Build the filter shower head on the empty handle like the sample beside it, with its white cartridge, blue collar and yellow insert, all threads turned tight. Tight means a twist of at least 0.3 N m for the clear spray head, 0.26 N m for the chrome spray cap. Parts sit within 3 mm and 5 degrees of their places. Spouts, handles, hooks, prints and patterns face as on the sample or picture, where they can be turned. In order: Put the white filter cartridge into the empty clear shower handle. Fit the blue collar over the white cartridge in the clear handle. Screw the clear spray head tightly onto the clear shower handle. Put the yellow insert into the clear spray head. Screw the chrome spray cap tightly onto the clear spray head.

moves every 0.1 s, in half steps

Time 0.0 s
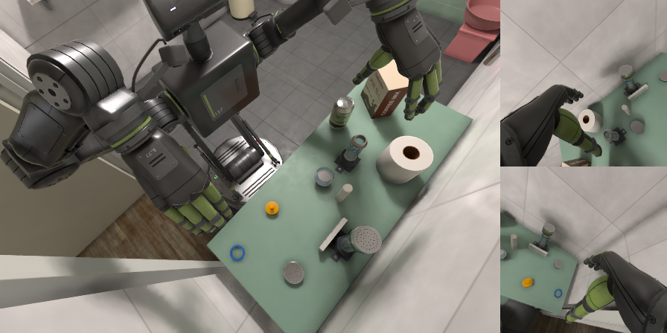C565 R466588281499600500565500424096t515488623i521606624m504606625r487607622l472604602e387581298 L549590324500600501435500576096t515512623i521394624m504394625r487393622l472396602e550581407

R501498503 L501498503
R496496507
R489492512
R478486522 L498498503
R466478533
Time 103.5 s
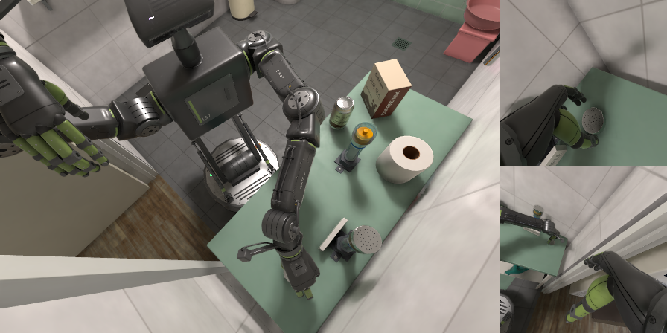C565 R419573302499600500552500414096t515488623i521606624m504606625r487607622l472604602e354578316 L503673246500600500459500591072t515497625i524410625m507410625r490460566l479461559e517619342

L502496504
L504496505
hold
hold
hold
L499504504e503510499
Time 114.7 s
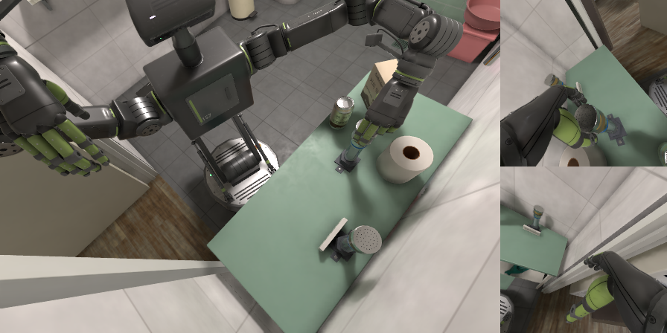C565 R419573303499600500552500414096t515488623i521606624m504606625r487607622l472604602e354579316 L557632332500600500556500583066t515494624i524413625m507413625r490458559l478459553e565608422

L499494502500410500500r500500504l500501504
L499494502500402500500t500499500r500500502l500500503e489486541
L499496502499402502500r500500502l500500502
L498496499499402502500
L498496499500400500500r500500502e486456486
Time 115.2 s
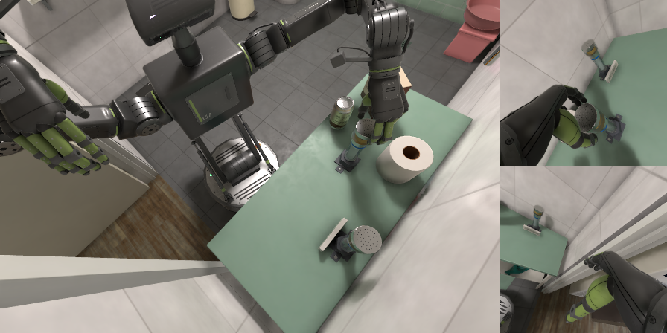C565 R419572303499600500552500414096t515488623i521606624m504606625r487607622l472604602e354579316 L557632333500600500472500596066t515493624i524413625m507413625r490459564l478460558e563604429

L499496497500400500500r500500502l501500501
L499498497500400500500e476436453
L498500499501402503500
L498498499501402503500r500501501l500501501
L499500497502400501500e462442419
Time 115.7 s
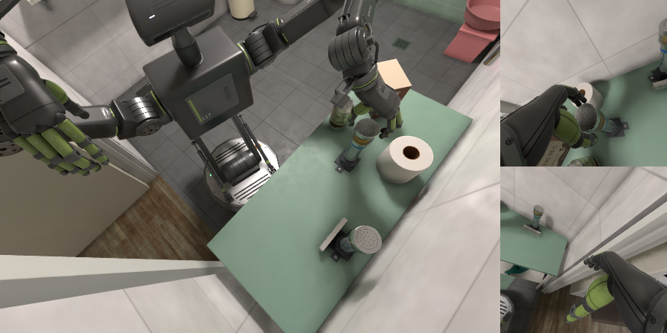C565 R419572303499600500552500414096t515488623i521606624m504606625r487607622l472604602e354579316 L557631333499600500407500536066t515493624i524413625m507413625r490459566l479461559e556589416

L500500500502400501500
L500498500500400500500
L500500500500400500500e464478418
L500500500502402501500
L500498500502404501500e467492430
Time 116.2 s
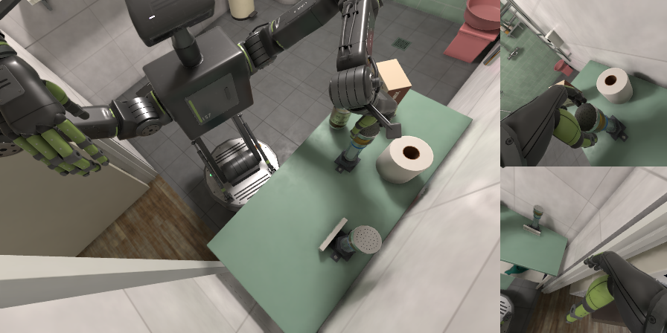C565 R419573303499600500552500414096t515488623i521606624m504606625r487607622l472604602e354579316 L557631333500600500415500447066t515493624i524413625m507413625r490460566l479461560e547581395

L502500501500418500500e465488445
L501500503500438500500e463484461
L501498503500466500500
L501496503500488500500
hold
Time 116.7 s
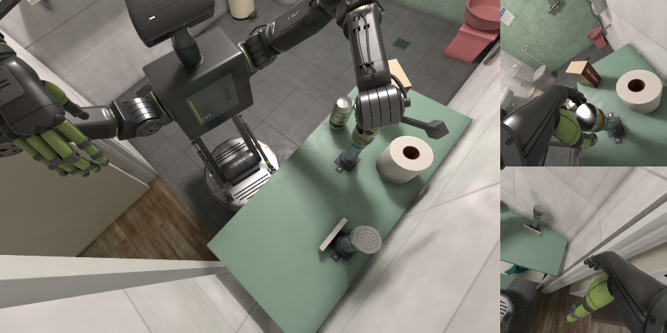C565 R419573302499600500552500414096t515488623i521606624m504606625r487607622l472604602e354579316 L557631333500600500450500414066t515493624i524413625m507413625r490460566l479461560e540578386

hold
hold
hold
Lt500496500i500505500m500505500
hold
L499500502500502500500t500496500i500505500m500505500
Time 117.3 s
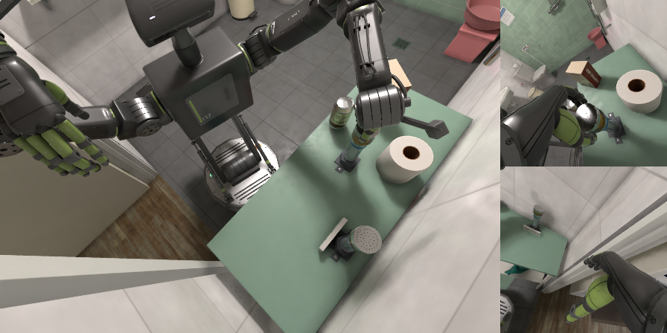C565 R419573303499600500552500414096t515488623i521606624m504606625r487607622l472604602e354579316 L557631333500600500449500414058t515490624i524417625m507417625r490460566l479461560e540578386

Lt500496500i500505500m500505500
L501498503500502500500t500496500
L502498501500506500500t500499500i499501500m500501500
L500498500498530499500t501484498i499507499m499507498r500500498l500499499
L499498502498556499500t502468493i498515498m499514496r500500497l501500497
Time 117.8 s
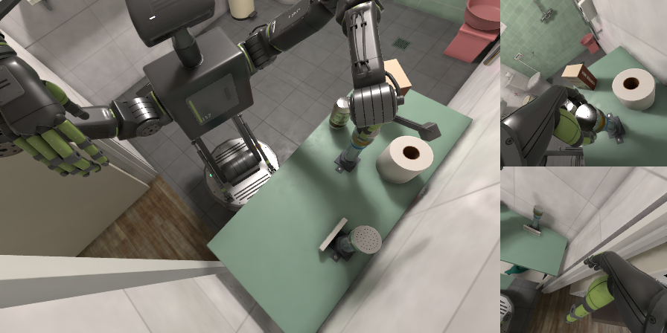C565 R419573302499600500552500414096t515488623i521606624m504606625r487607622l472604602e354579316 L557632332500600500436500423053t515488624i524419625m506419625r490460565l479461559e541578387

L499498502500578500500t503458488i498521496m499520494e513488552
L499496502500590500500t502464491i499518497m500517496r500500497l501499497
L499496502498596499500t501469493r500500497l501500497
L499496502497598501500t500476495i499514498m501514497
L501496503500596500500t500482497i499510499m500510498r500500497l500500498e549542581
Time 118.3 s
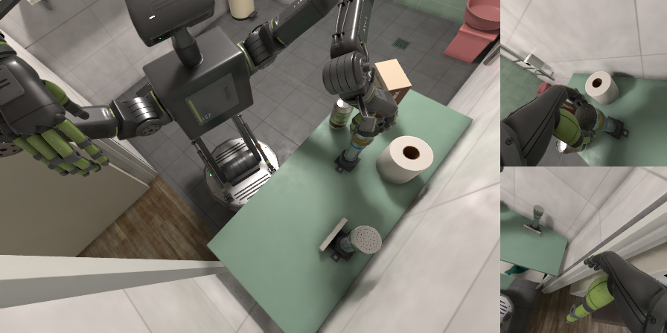C565 R419573303499600500552500414096t515488623i521606624m504606625r487607622l472604602e354579316 L557632333500600500400500497052t515487624i524420625m506419625r490460561l480461555e548579405

L501496503498596499500t500487498i499508499m500508499l500500498
L499496502498596499500t500490499i499506499m500506499r500499497l500500498e552570573
L499496502498596499500t500493500i499505500m500505500l500499498
L502498501500596500500
L501498503500596500500t500487499i500506500m500506499r499499499
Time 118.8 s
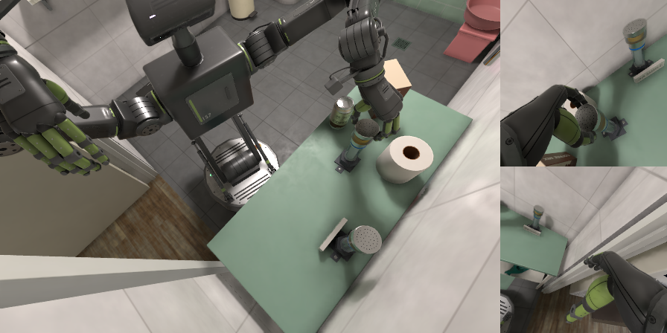C565 R419572303499600500552500414096t515488623i521606624m504606625r487607622l472604602e354579316 L557632333500600500435499576054t515489625i524420625m506420625r491459558l479460552e560596424

L501498503498596499500t500480497i499509499m500509498l500499499
L502498501498598499500t500477497i499510499m500510498r499499499
L500498500499598497500t500478497r500499499l500499499e509528508
L500498500499596497500t500481497
L500498500500596500500t500483498i499509499m500509498r500498499
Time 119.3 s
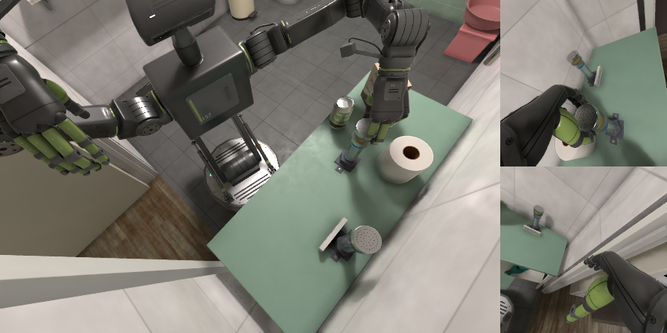C565 R419572303499600500552500414096t515488623i521606624m504606625r487607622l472604602e354579316 L557632333500600500519500598053t514488624i524420626m506420625r490458556l478459551e564607428

L500498500500596500500t500484498i499508499m500508498
L498498499498584499500t500485498
L497498501498564499500t500486498i500507499m500507498
L497498501500536500500e498494477
hold
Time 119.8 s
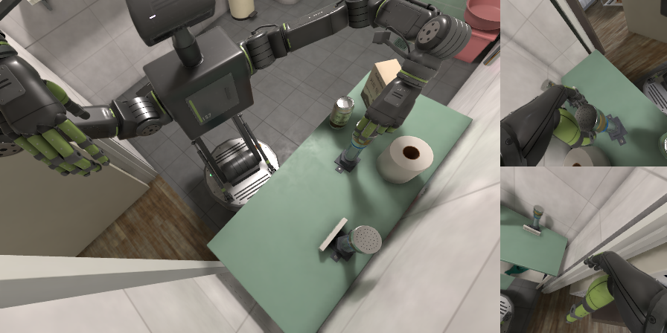C565 R419573303499600500552500414096t515488623i521606624m504606625r487607622l472604602e354579316 L557632333500600500569500572053t514488624i524421625m506420625r490457556l478458551e565608418

Lt500484498i499507499
hold
hold
Lt501483498i499508499m500508498
hold
Lt501484498
Lm500508499
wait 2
Lt500492500i499504500m500504500
Lt500501500i500501500m500500499
Lt500502500i500498500m500498500
L498496499500494500500t500504500i500496500m500496500
L498496499500476500500t500505500i500493500m500494500r500501502l500501501
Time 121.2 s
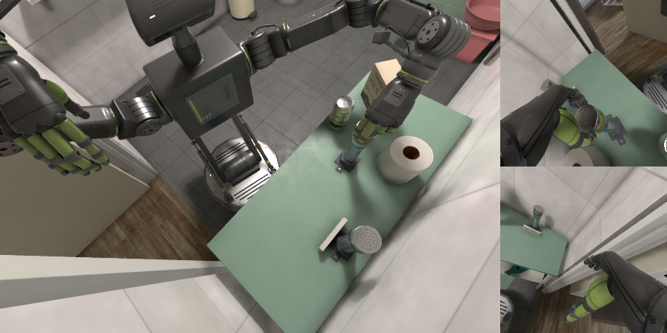C565 R419572303499600500552500414096t515488623i521606624m504606625r487607622l472604602e354579316 L557632333500600500568500573058t514491624i524418625m506418625r490457556l478458551e565607418

L499498502500454500500t501504500i500494500r500500504l501503503
L498500503500430500500t501501500r500501504l501502505
L499498502500412500500i500499500r500503504e492494548
L497496501500404500500r500503504l500500502
L496496499500402500500r500501504l500499503
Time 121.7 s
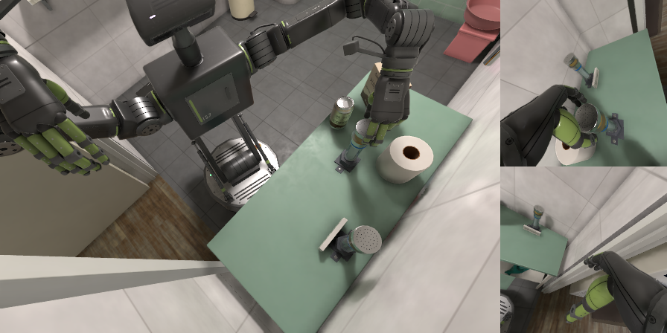C565 R419572303499600500552500414096t515488623i521606624m504606625r487607622l472604602e354579316 L557632333500600501508499600066t515494624i524413625m506413625r490460562l479461556e564607428

L497498498499400502500r500500504l500500504e487466506
L499498497499400502500r500500502
L498498499500400500500r500500502
L498498499502400501500
L498498499502400501500e472436438
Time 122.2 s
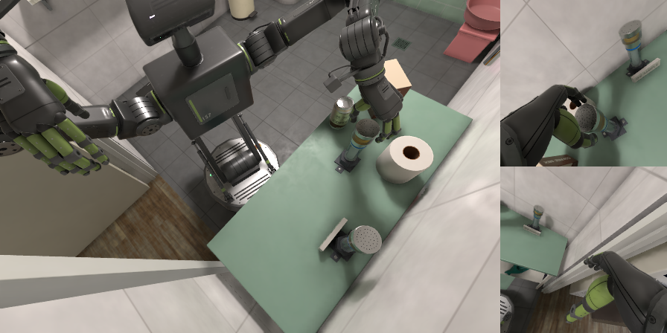C565 R419572303499600500552500414096t515488623i521606624m504606625r487607622l472604602e354579316 L557632333500600500425500567066t515494624i524413625m506413625r490460566l478461560e560595423

L499498497500400500500
L499498497500400500500e463442422
L500500500502402501500
L500500500502402501500e461466418
L500502500500400500500
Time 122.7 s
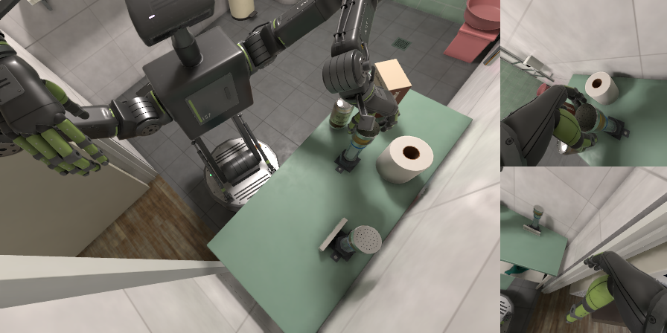C565 R419573303499600500552500414096t515488623i521606624m504606625r487607622l472604602e354579316 L557632333500600500402500481066t515494624i524413625m506413625r490460566l478461560e550582403

L500500500500400500500
L502498501500404500500e469492431
L501500503500418500500e463484447
L499498502500438500500e463482461
L499496502500466500500
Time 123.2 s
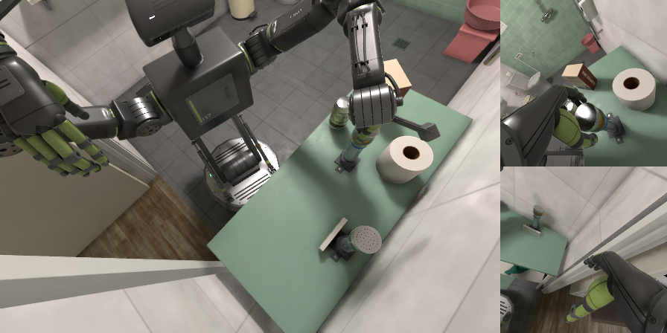C565 R419573302499600500552500414096t515488623i521606624m504606625r487607622l472604602e354579316 L557632332500600500445500416066t515494624i524413625m506413625r490460566l478461560e541579387

L501498503500488500500
L502500504
hold
hold
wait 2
L501500503
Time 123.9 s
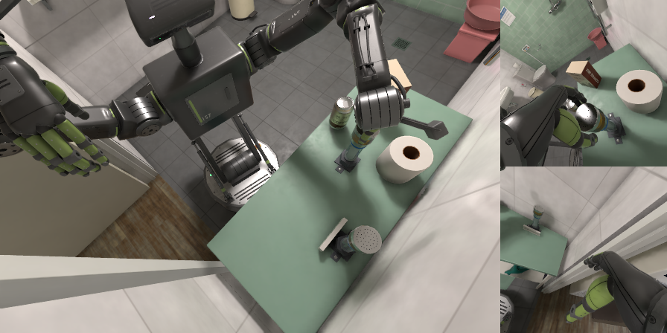C565 R419573303499600500552500414096t515488623i521606624m504606625r487607622l472604602e354579316 L557632333500600500450500414066t515494624i524413625m506413625r490460566l478461560e540578386

hold
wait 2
Lt500494500i500505500m500505500
hold
L499498502500502500500i500505500m500505500
Lt500496500i500505500m500505500
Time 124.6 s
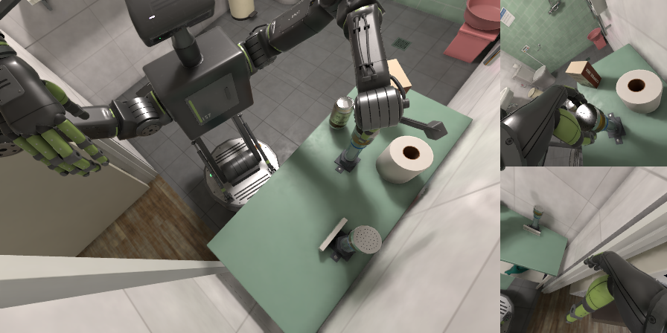C565 R419573303499600500552500414096t515488623i521606624m504606625r487607622l472604602e354579316 L557632333500600500449500414056t515489624i524417625m506418625r490460566l478461560e541579386

L501498503500502500500t501485499i499507500m500507499r500500499l501500499
L501498503500506500500t502469494i498514498m500514497r500500497l501500497
L499498502499530502500t503458488i498520497m500518495e499490519
L500498500497556501500t503463490i498519497m500517495r500500497
L501498503498578499500t502467492r500500497l501500497
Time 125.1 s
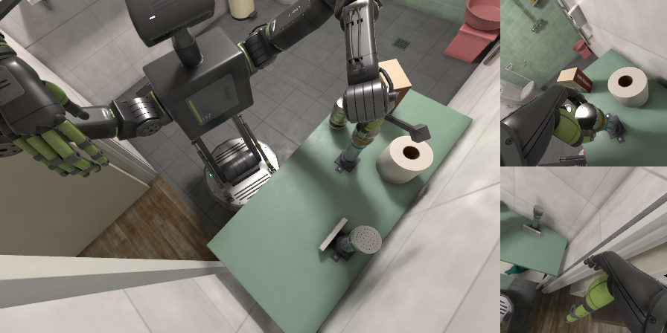C565 R419573302499600500552500414096t515488623i521606624m504606625r487607622l472604602e354579316 L557632333500600500427500432051t515485624i524419625m506419625r490460563l479461557e541577390

L501498503498590499500t501474495i499515498m500514497
L499498502500596500500t501481497i499511499m500510498r500500497e529504575
L499498502500596500500t500486498i499508499m500507499r500500497l500500498
L499498502500596500500t500490498i499506499m500506499l500500498e550544579
L500498500498596499500t500492499i500505499m500504499r500499497l500500498
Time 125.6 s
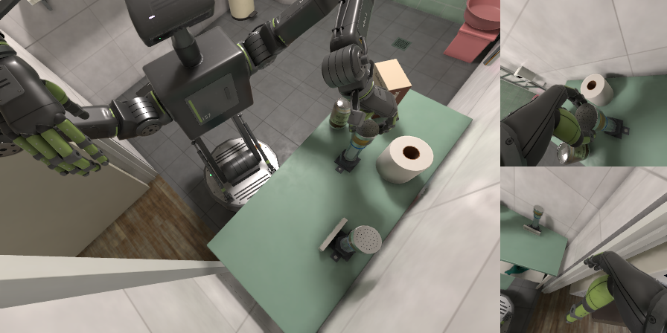C565 R419573303499600500552500414096t515488623i521606624m504606625r487607622l472604602e354579316 L557632333500600500400500506053t515487624i524419625m506419625r490460559l479461553e551581409

L502498501498596499500t500493500i500505500l500499499e554574574
L501496503500596500500t500487499i500506500m500506499
L501498503500598500500t501480497i499509499m500509498r499498500
L499498502498598499500t501475496i499512499m500511498r499498499l500499499
L499498502498596499500
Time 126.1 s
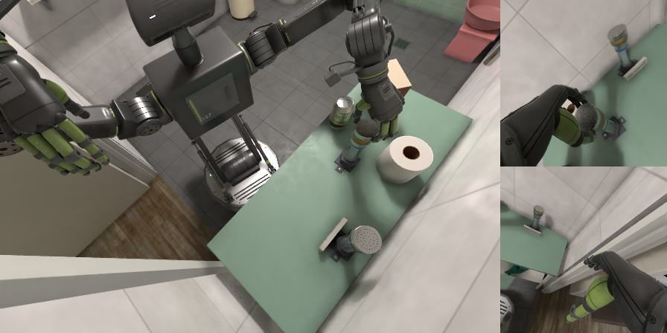C565 R419572303499600500552500414096t515488623i521606624m504606625r487607622l472604602e354579316 L557632333500600500450500587052t515486624i524419625m506420625r490458557l478459552e561600427

L502498501500596500500t501478496l500499499
L502498501500596500500t501480497i499511499m500510498r500499499e509528508
L500498500498598499500t501482497i499510499m500509498
L500498500499598497500t501484498i499509499m500508499
L500498500499594497500
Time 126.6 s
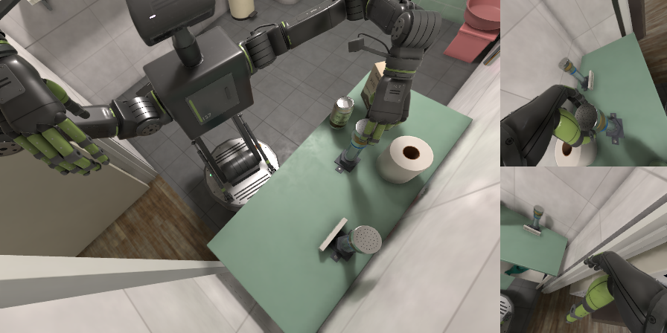C565 R419572303499600500552500414096t515488623i521606624m504606625r487607622l472604602e354579316 L557632333500600501536499593053t515487624i524419626m506419625r490457556l478458551e564608426

L498498499498582499500t500485498
L498498499498566499500i499508499e502496458
L497498501500538500500m500507498
Lt500485498
hold
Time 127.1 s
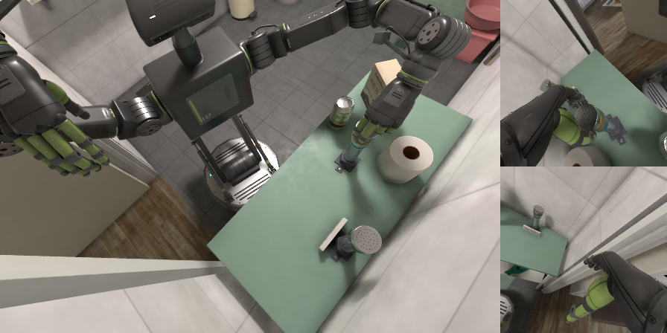C565 R419572303499600500552500414096t515488623i521606624m504606625r487607622l472604602e354579316 L557632333500600500570500572053t515487624i524419625m506420625r490457556l478458551e565608418

hold
Lt501484498
hold
hold
L497496501
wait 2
Lt500492500i500504500m500504500
Lt499500500i500501500m500501500
L498496499500498500500t500502500i500498500m500498500
L498498499500494500500t500504500i500496500m500496500
L499498502500476500500t500505500i500493500m500493500r500501502l500501501
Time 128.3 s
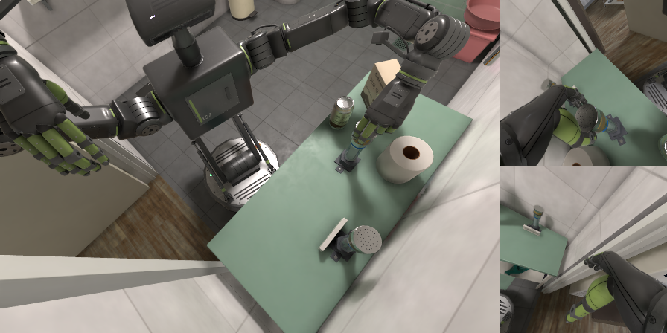C565 R419572303499600500552500414096t515488623i521606624m504606625r487607622l472604602e354579316 L557632332500600500566500575059t514491625i524416625m506417625r490457556l478458551e565608418

L499498502500454500500t501505500i500495500m500495500r500500504l500501504
L499498502500430500500t501502500i500498500r500501504l500501503
L499498502500412500500r500502506l501501505e492494552
L497498501500402500500r500502505l500500503
L496496499499400502500r500501504l500500503
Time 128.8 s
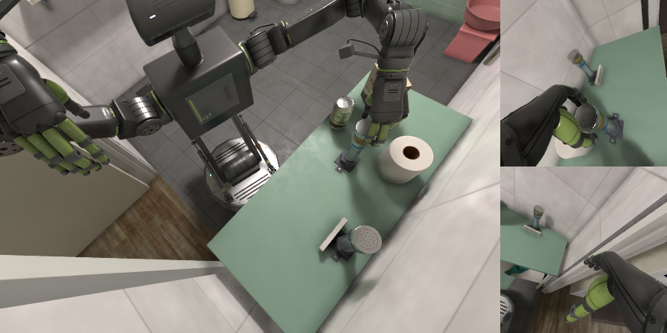C565 R419572303499600500552500414096t515488623i521606624m504606625r487607622l472604602e354579316 L557632333500600501499499600066t515494625i524413626m506413625r490460564l478460557e564607428

L497496498499402502500r500500502l500500502e487466506
L498498499500402500500r500500502
L498498499500400500500
L498498499500400500500
L499498497502400501500l501501501e472436438
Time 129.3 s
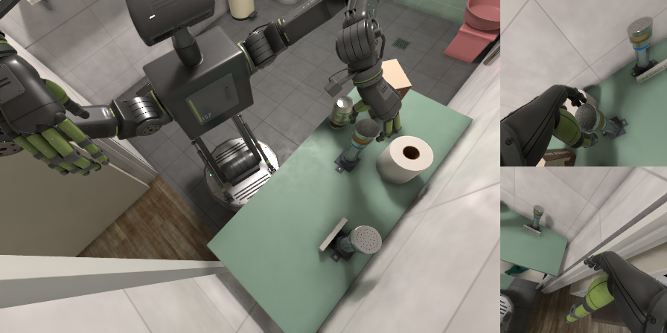C565 R419572303499600500552500414096t515488623i521606624m504606625r487607622l472604602e354579316 L557632333500600500420500560066t515494625i524413626m506413625r490460566l478460559e560596423

L499500497502400501500
L500498500500400500500e463442422
L500500500500400500500
L500500500500400500500
L500502500502402501500e464478418
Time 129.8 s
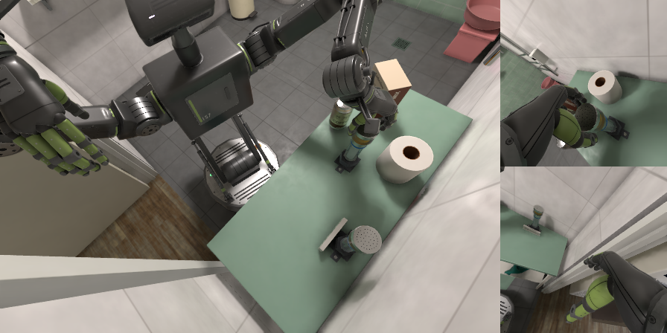C565 R419573303499600500552500414096t515488623i521606624m504606625r487607622l472604602e354579316 L557632333500600500404500471066t515494625i524413626m506413625r490460566l479461559e551582403

L500500500502402501500
L500498500500404500500e468492433
L502498501500418500500e466488446
L501498503500438500500e463484461
L501498503500464500500
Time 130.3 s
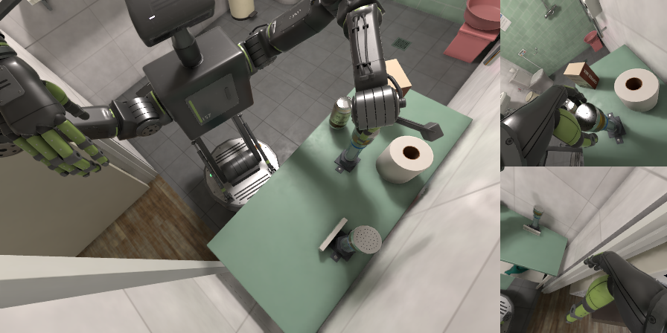C565 R419573302499600500552500414096t515488623i521606624m504606625r487607622l472604602e354579316 L557632333500600500448500415066t515494625i524413626m506413625r490460566l479461559e541579387

hold
hold
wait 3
L501500503
hold
L501500503
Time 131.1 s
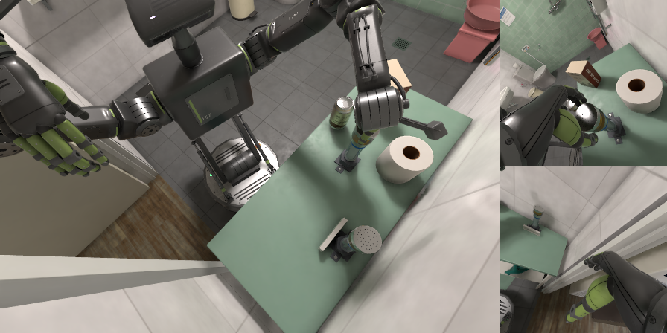C565 R419573303499600500552500414096t515488623i521606624m504606625r487607622l472604602e354579316 L557632333500600500450500414066t515494625i524413626m506413625r490460566l479461559e541579386

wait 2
Lt500496500i500505500m500505500
hold
L501498503500502500500t500496500m500505500
Lt499496500i500505500m500505500
Lt499496500
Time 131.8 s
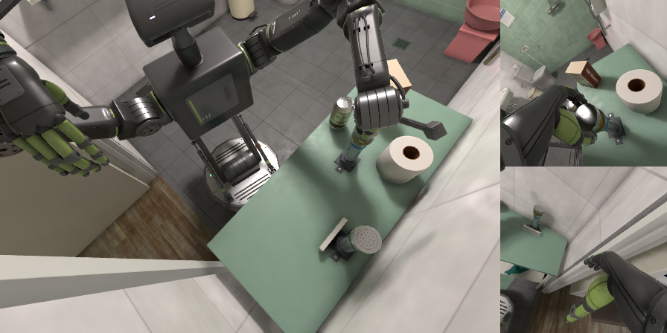C565 R419573303499600500552500414096t515488623i521606624m504606625r487607622l472604602e354579316 L557632333500600500449500414057t515490625i524418626m506418626r490460566l479461559e541579386

L500498500500506500500t499500500i499500500m500501500
L500498500500530500500t501484498i499506499m500507498r500500499l500500499
L499498502497556501500t502468494i498514498m500515496r500500497l500500497e507486536
L501498503497578501500t504458488i498521496m500521494l501500497
L499498502498590499500t503464491i499519497m500518495r500500497
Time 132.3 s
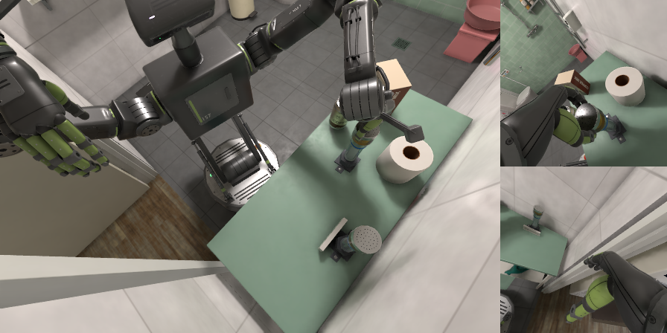C565 R419573302499600500552500414096t515488623i521606624m504606625r487607622l472604602e354579316 L557632333500600500421500438052t516486624i524419625m506419625r490460564l479461557e543577393

L499496502500596500500t502468492i499518497r500500497l501499498e528506574
L499496502500598500500t501475495i499514498m500514497l501499498
L499496502498598499500t500482497i498511499m501511498r500500497l500500498e552544581
L499496502497596501500t500487498i498508499m501509498r500500497l500500498
L501496503499596502500t500491499i499506500m501507499l500500498
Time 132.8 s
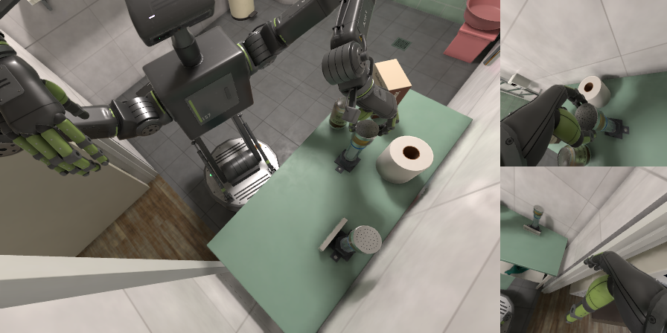C565 R419572303499600500552500414096t515488623i521606624m504606625r487607622l472604602e354579316 L557632333500600500403500524052t516487624i524420625m506419625r490460560l479460554e554585413

L499496502500596500500t499493500i499505500m500505500r500499497l500499498
L499498502498596499500r500499498e529562565
L499498502498596499500t500488499i499506499m500507499l500499499
L501498503500596500500t501481497i499508499m500509498r499498499l500499499
L502498501500598500500t501477496i499510498m500511497
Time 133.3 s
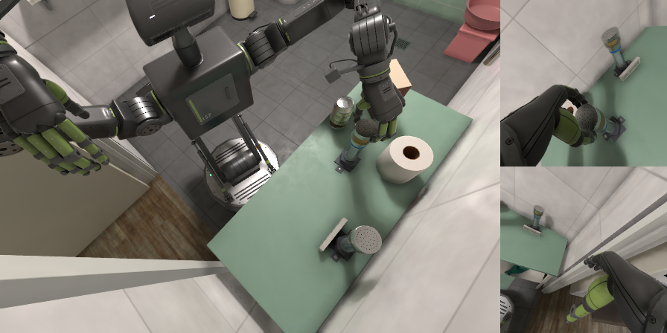C565 R419572303499600500552500414096t515488623i521606624m504606625r487607622l472604602e354579316 L557632333500600500458500591053t515488625i524420625m506420626r490459557l478459552e561601429

L502498501499598497500t501478497e512534508
L500498500499598497500t501481497i499510499m500510498r500499499
L500498500500596500500t500483497i499509499m500509498
L500498500500594500500t500485498i499508499m500508498
L497498501498582499500t500486498e505498453
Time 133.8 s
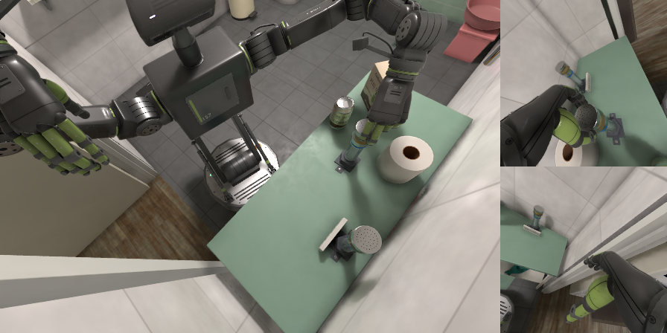C565 R419572303499600500552500414096t515488623i521606624m504606625r487607622l472604602e354579316 L558632333500600500544500590053t516488624i524420625m505420625r490457556l478459551e564607424

L497498501498566499500i499507500m501507499
L499498502500538500500t500486499
hold
L499498502
hold
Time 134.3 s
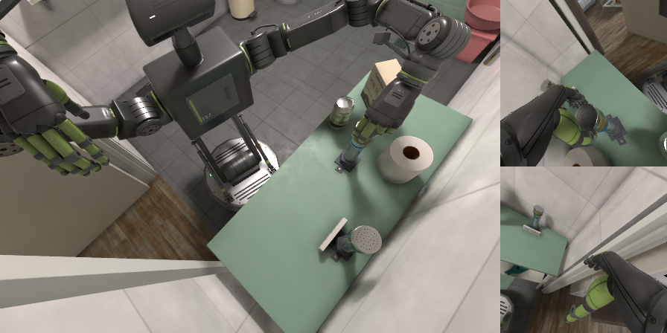C565 R419572303499600500552500414096t515488623i521606624m504606625r487607622l472604602e354579316 L557632333499600500569501572053t515488625i524420626m506420626r490457556l478459551e565607418

Lt500489499i500505499m500506499
Lt500496500i500502500m500502500
Lt500501500i500499500m500499500
L499498502501498498500t500503500i500497500m500497500
L499498502501494498500t500505500i500495500m500495500
L499498502500476500500t500506500i499493500m500493500r500502503l500500503
L499498502500454500500t500503500i499496500m500496500r500503504l500501503
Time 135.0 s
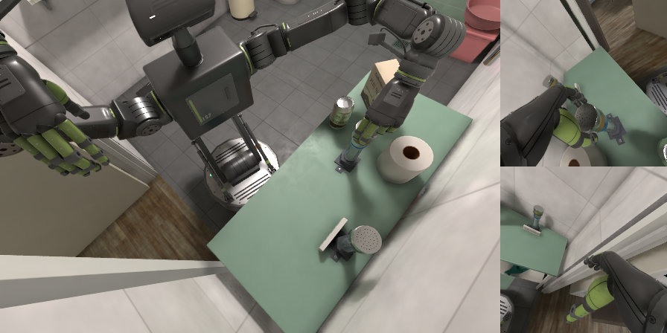C565 R419573303499600500552500414096t515488623i521606624m504606625r487607622l472604602e354579316 L557632333500600500560500580066t516494625i524413626m506413626r490458558l478459552e565607420

L499498502500430500500r500502506l501502506e494496549
L497498501500412500500
L496496499499404502500r500500503l500500503
L497496498499402502500r500500502l500500502e488478525
L498498499500400500500r500500502l500500502
